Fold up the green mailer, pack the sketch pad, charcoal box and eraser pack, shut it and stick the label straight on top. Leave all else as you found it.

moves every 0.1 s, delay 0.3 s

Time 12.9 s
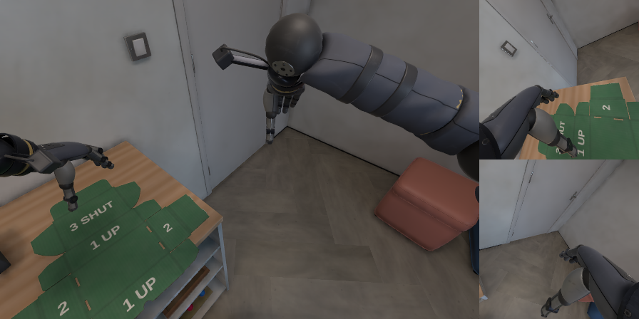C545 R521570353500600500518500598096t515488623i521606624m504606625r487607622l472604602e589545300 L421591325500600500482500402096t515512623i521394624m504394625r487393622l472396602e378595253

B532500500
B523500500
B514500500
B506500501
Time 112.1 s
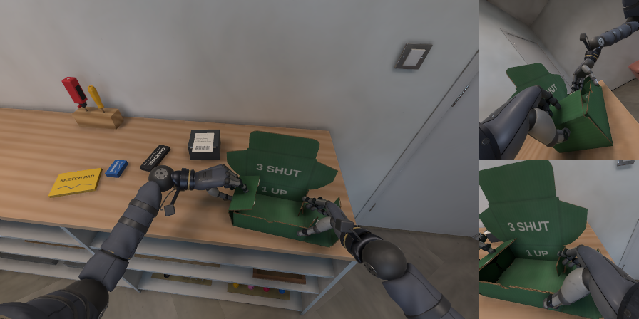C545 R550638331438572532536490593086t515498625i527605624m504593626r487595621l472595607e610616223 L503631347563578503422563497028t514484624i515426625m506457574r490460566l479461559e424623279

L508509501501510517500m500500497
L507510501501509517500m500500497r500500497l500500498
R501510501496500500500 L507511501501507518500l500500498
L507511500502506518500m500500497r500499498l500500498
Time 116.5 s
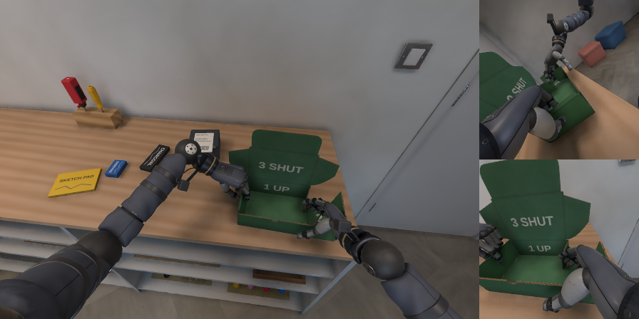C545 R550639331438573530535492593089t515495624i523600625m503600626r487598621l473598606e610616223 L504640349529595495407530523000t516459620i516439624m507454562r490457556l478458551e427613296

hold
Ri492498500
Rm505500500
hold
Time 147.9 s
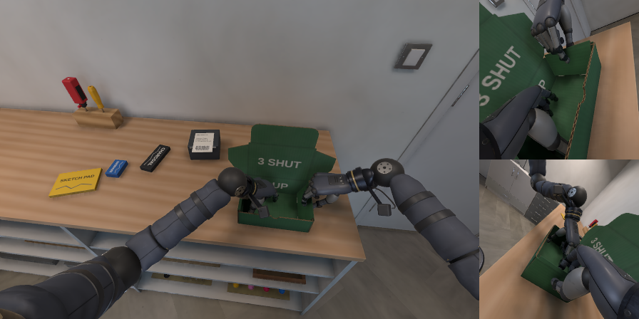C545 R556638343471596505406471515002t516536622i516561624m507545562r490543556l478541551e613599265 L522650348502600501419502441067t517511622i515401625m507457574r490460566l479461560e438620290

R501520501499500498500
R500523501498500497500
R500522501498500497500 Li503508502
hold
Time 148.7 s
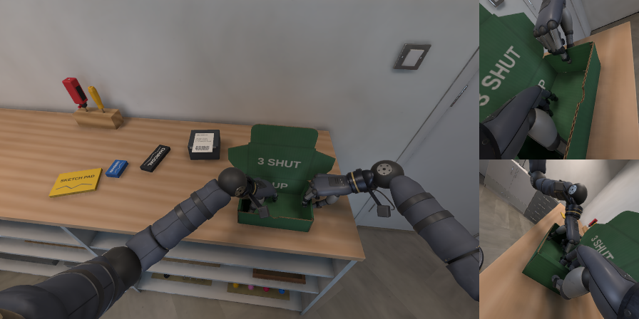C545 R557640344472596506405472515000t518540621i519560624m507545562r490543556l478541551e612600266 L522650348501600501419501441067t517511622i515401626m507457574r490460566l479461560e438620291

Li503505501
hold
Rt499509497i500483493
R498521501t499507498i499485495
R498522501t499505499i500487496
R498523501t499505499i501489496
Rt499504499i501491497 Li503506502
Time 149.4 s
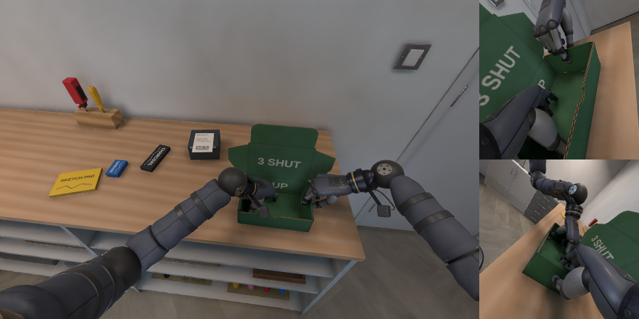C545 R557640344472596506405472515000t517540621i517560624m507546562r490543556l478541551e612600266 L522650348501600501419501441067t517510622i515400625m507457574r490460566l479461560e438620291

R499523501498500498500t499505499 Li503507502
R499524501498500497500t499505499i500494498
R499523501497500496500
R500523501
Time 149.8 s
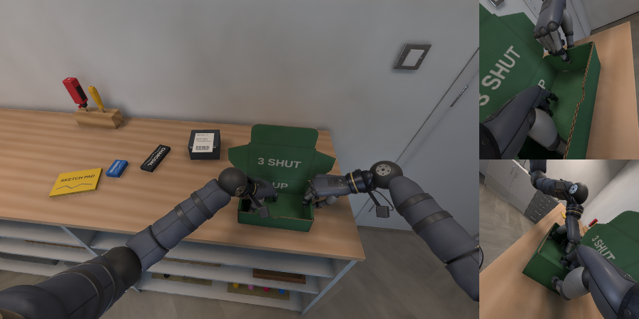C545 R557641344473596506405472515000t517537622i517557623m507546561r490543556l478541551e612600266 L522650348501600501419501441067t517510622i515400625m507457574r490460566l479461560e438620291

Rt500506499i501495499
Li503506501
hold
hold
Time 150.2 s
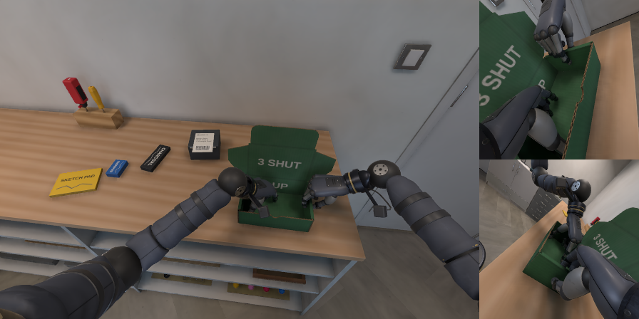C545 R557641344475597506404475515000t516536622i516556623m507546560r490543556l478541551e612600267 L522650348501600501419501441067t517510622i516400626m507457574r490460566l479461560e438620291

Rt500506498
Li502507502
Li502508502
hold
hold
Li501508502
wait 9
Li501507501
hold
Lt501498501
hold
hold
Li501508502
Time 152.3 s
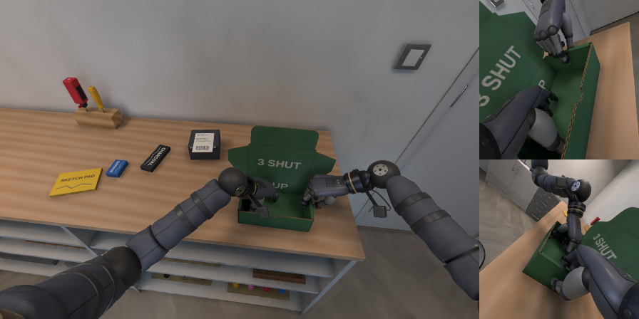C545 R556641344475597506404474515001t516535622i517556623m507546560r490543556l478541551e612600267 L522650348501600501419502441067t516510622i515401625m507457574r490460566l479461560e438620291

Lt501498500
hold
Lt501497501
hold
Lt502497501
hold
Lt502498500
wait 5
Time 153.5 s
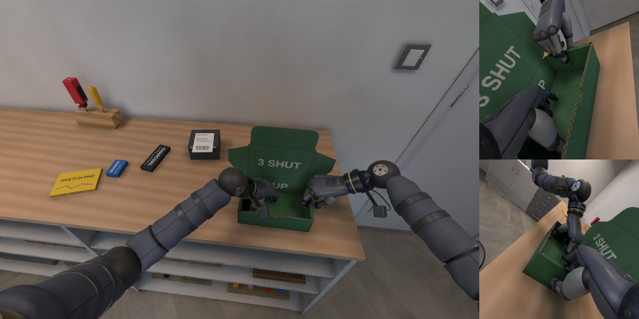C545 R556641344475597507404474515001t516535622i517556623m507546560r490543556l478541551e612600267 L522650348501600501419502441066t516510622i516401626m507457574r490460566l479461560e438620291

hold
Li502508502
hold
hold
Lt502498500
Li501507501
hold
hold
hold
hold
Li501508502
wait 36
Li500508502
hold
hold
Li501507501
R501521500t500505499i500497499 Li501506501
R501516500497500498500t500502500i500499500m500500501e500499501
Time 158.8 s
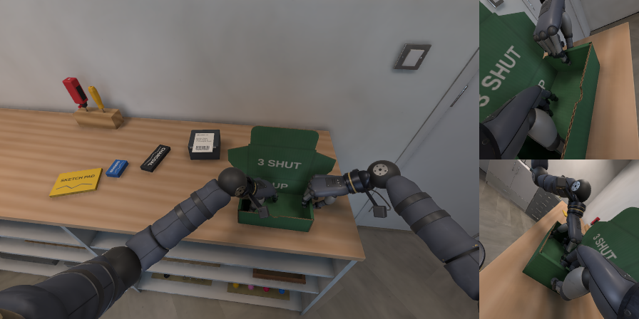C545 R556641344475597506404474515001t516535622i517556623m507546560r490543556l478541551e612600267 L522650348501600501419502442066t516510622i515401626m507457574r490460566l479461560e438620291

R500510500t500499500i500501500 Li501506501
R500505500497500498500t500498500i500502500
R500498501498500498500t500497500i500503500
R500485501498500495500t500496500i500504500
R500472502498500492500t499486501i499515501m500498504r500498504l500500503 L498510500
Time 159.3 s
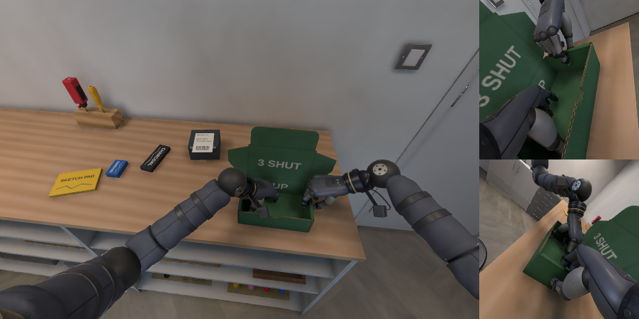C545 R556641343477597505404477515003t516534623i517557624m507546560r490543556l478541551e613599266 L522650347502600501419502442067t517511622i516402625m507457574r490460566l479461560e438620290

R500467502498500490500t499477502i499524502m500499505r500499504l500499503 L498496500i500506501
R503468499498502491500t499477501i499525501m499498508r500498507l501498506 L498479501
R514474486497508494500m499500506l500499503 L500464502t499501501i500503501
R525481472496515498500t500492500i500508500m500500506r500500504l500500503 L500459500t497503501i499491499
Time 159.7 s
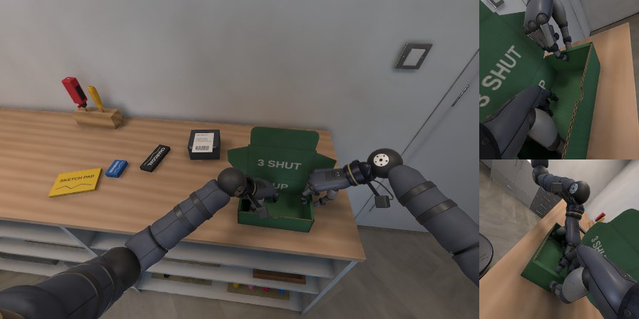C545 R556631343487599502402487516023t515520624i516572625m507544564r490541559l478541553e615593268 L522649347501600500419501442064t518509622i516404626m507457574r490460566l479461560e437620290

R533486464496520501500m500500505r500500502l500500502 L501458498i499488498
R535488462496522502500r500500502 L498460499500499500500
R535489462495522501500e532475445 L483471499500496500500i500496499
R534489463495522501500r500500501l501500501 L465483498500493500500i500498499e480501495
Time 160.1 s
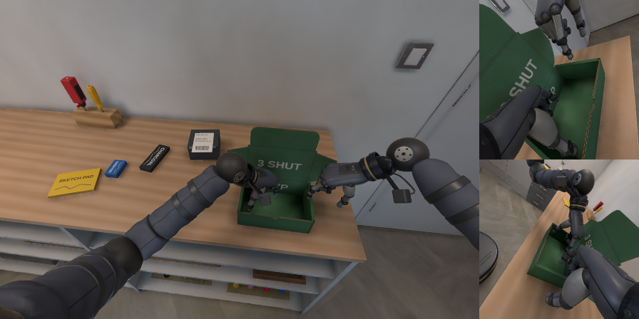C545 R566622333492600499407493535047t515504624i515589626m506544572r490541564l478540557e625588257 L521633347501600500419500441069t516512623i515399625m507457574r490460566l479461560e439616295

R534488463495522501500r500500501 L451492496500491500500
R534488462495522502500 L444497494500489500500
R535488462496522501500l500499501 L442499494500488500500i500499500
R535489462496522501500 L442499495499488501500
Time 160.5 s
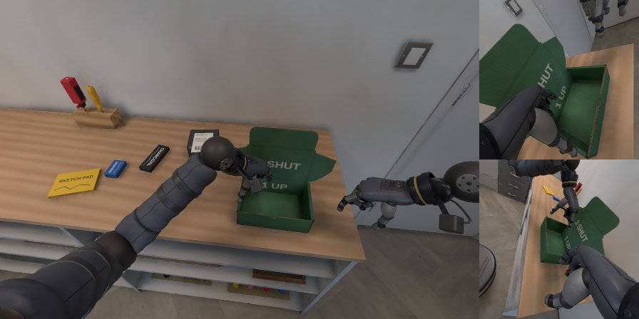C545 R581617316490599495423495564048t515504624i515589626m506544574r490540566l479540559e637575233 L509623346501600500425501434071t515512623i515395624m507457574r490460566l479461560e431615294

R535489463495522501500 L442499495499488501500
R533489466495520501500 L441499495500488500500
R521493478497513501500 L441499495500488500500
R508498492 L442499495500488501500e464490468
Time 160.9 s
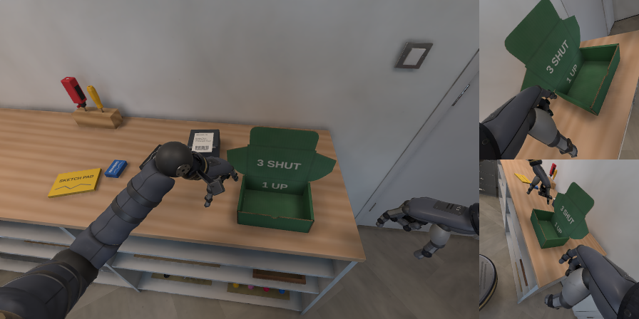C545 R595612300486599493448498586048t515504624i515589626m506544574r490540566l479539560e640546211 L484623343501600500438500422071t515512623i515394624m507457574r490460566l479461560e413615284

L443499496500488501500e467489467
R502502501 L443500498499488500500e469487466
L444501501499489500500e474487469
L445502505500489501500
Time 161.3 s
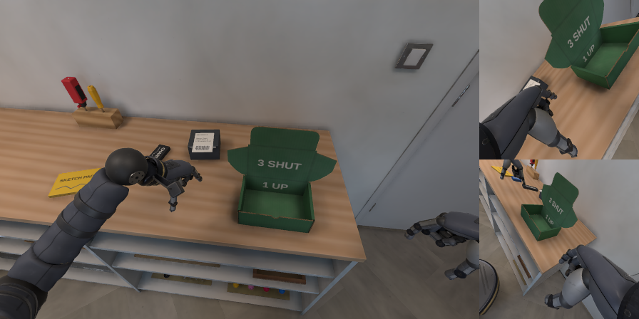C545 R601610295484598493459500591048t515504624i515589626m506544574r490540566l478539560e637535205 L459622341501600501453501412071t515512623i515394624m507457574r490460566l479461560e397611270

L447505511500490501500
L449507516500490500500
L451508519500490500500
L451508520500490501500
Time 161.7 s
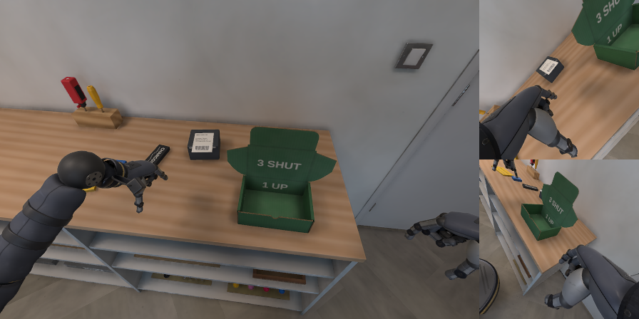C545 R601610295484598493458500591048t515504624i515589626m506544574r490540566l478539560e638535205 L436623344501600500467500405071t515512623i515394624m507457574r490460566l479461560e387606259

L450507519500491501500
L450507519500491501500
L451507519500491500500
L451507520501490500500
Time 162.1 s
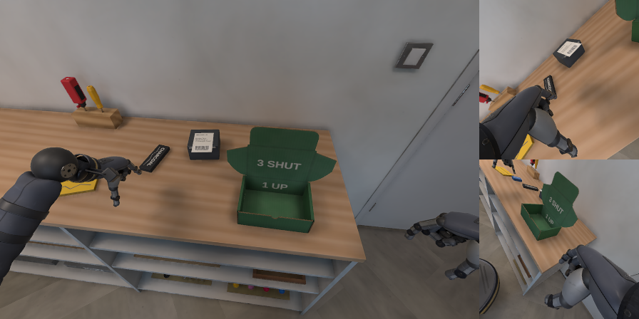C545 R601610294484598493458500591048t515504624i515589626m506544574r490540566l478539560e637535205 L414626352501600500481500402071t515512623i515394624m507457574r490460566l479461560e385603256

L451507520501490501500
R500500500 L450507520500491501500
L450507519500491501500
L451507519500490501500
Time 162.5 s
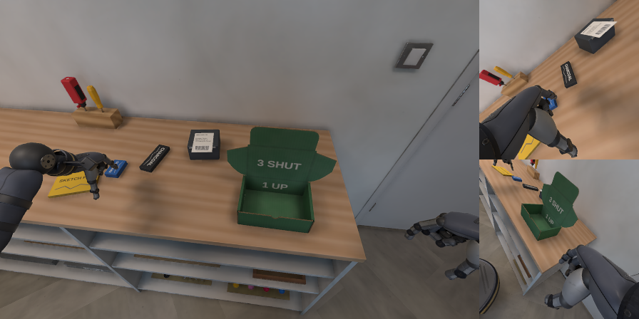C545 R601610294484598493458500591048t515504624i515589626m506544574r490540566l478539560e637535205 L393629360501600500495500400071t515512623i515394624m507457574r490460566l479461560e383601259

L451507519501490501500
L451507519501491500500
L451508519500491500500
L454506519500491501500
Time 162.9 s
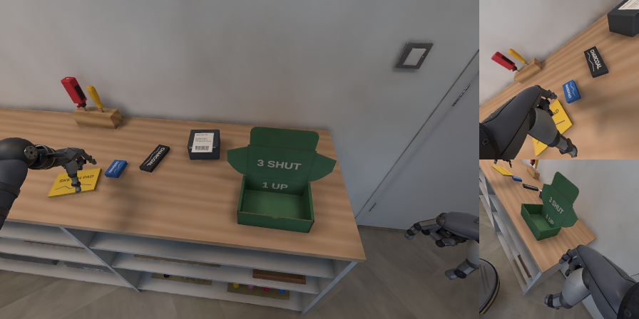C545 R601610295484598493458500591048t515504624i515589626m506544574r490540566l478539560e637535205 L372632368501600500509500400071t515512623i515394624m507457574r490460566l479461560e383597267

L472504512501494501500
L490501504
L500500500
hold
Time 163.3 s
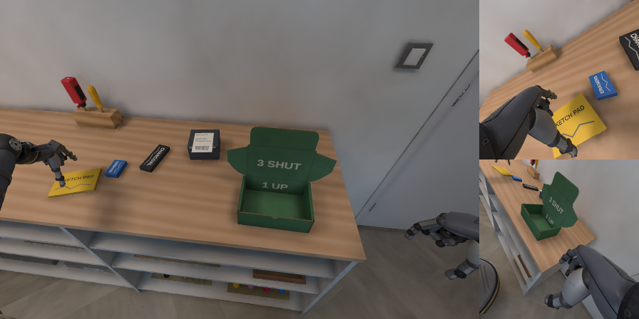C545 R601610294484598493458500591048t515504624i515589626m506544574r490540566l478539560e638535205 L354635375501600500520500402071t515512623i515394624m507457574r490460566l479461560e385593277

hold
hold
R499499500 L500500500
R499499499 L500499500
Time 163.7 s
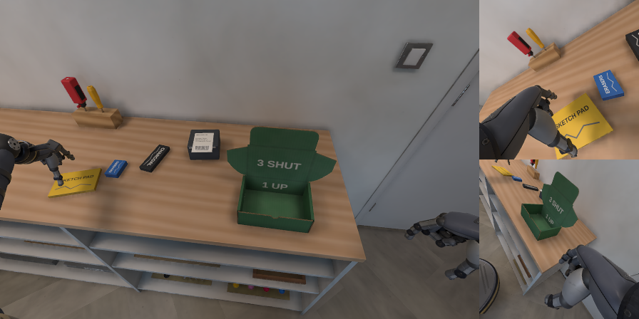C545 R601610295484598493458500591048t515504624i515589626m506544574r490540566l478539560e637535205 L354635375500600501521501402071t515512623i515394624m507457574r490460566l479461560e384593277

R500499498
hold
hold
hold
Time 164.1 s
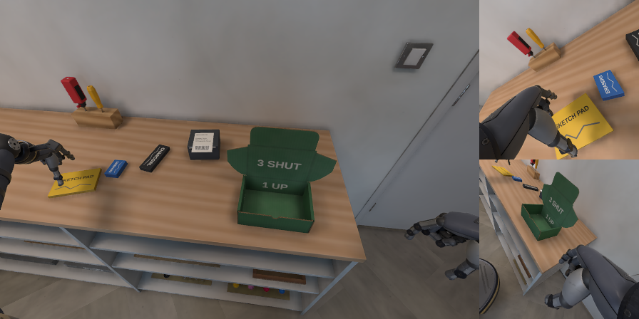C545 R601610294484598493458500591048t515504624i515589626m506544574r490540566l478539560e637534205 L354634375500600501521501402071t515512623i515394624m507457574r490460566l479461560e384593277

Lt500501500i500499500
Lt500507497i502492496m499496511r500501505l500501501
Lt499515492i504482490m498475533r498491529l500501514
Lt500519487i505478485m497435538r496456547l497481540
Lt502517487i504482487m499422521r496421536l492439539
Lt501511490i503489490m500443501r499424511l490419511
